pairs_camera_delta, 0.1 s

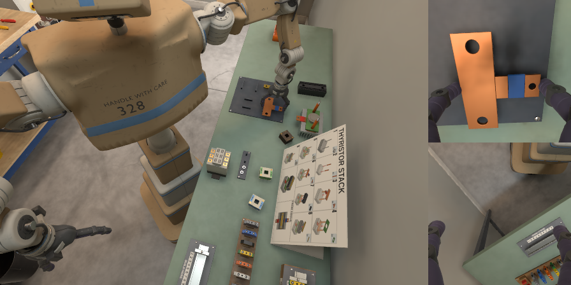R -344 269 573, 0 52 86, 82 -49 29, 126, tips 0 -74 146, 0 74 147. L 304 -185 1158, 1 52 86, 96 23 -15, 90, tips 0 54 146, 0 -53 147. Base. Camera 918, -1 -52 -86

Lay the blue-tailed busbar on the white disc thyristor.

R: position x=+0 y=+0 z=+0 rotation rx=+0.0 ry=+0.1 rz=+0.0 | L: position x=+0 y=-3 z=-5 grip=-15 thumb thumb_x=+0 thumb_y=-8 thumb_z=+0 index index_x=+0 index_y=+10 index_z=+0 | base forward=+0 left=+0 turn_left=+0.0
